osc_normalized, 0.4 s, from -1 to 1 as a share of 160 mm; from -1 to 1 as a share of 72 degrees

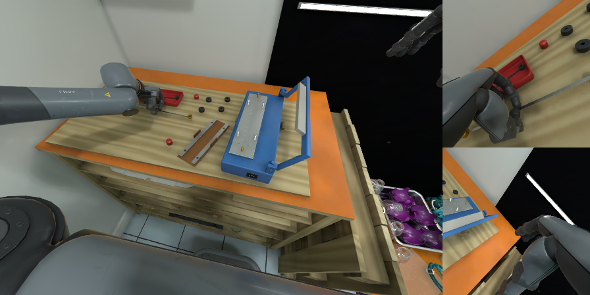R 522 -303 320, 0 0 -100, 97 26 0, 96, tips 17 -13 122, 29 106 123, 6 107 125, -18 107 121. L 589 364 35, 0 0 -100, -100 -9 0, 0, tips 17 -37 108, 24 -52 109, 6 -45 64, -14 -42 56. Base. Camera 123 15 482, 59 12 -80, 19 -98 0

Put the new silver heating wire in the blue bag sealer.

[0.000, 0.000, 0.000, 0.000, 0.000, 0.000, -1.00, 0.000, 0.000, 0.000, 0.000, 0.000, 0.000, 0.000, 0.000, 0.000, 0.000, 0.000, 0.000, -0.046, -0.583, 0.246, 0.001, -0.001, -0.320, 0.99, 0.000, 0.000, 0.000, 0.000, 0.000, 0.000, 0.000, 0.000, 0.000, 0.000, 0.000, 0.000, 0.000, 0.000, 0.000]
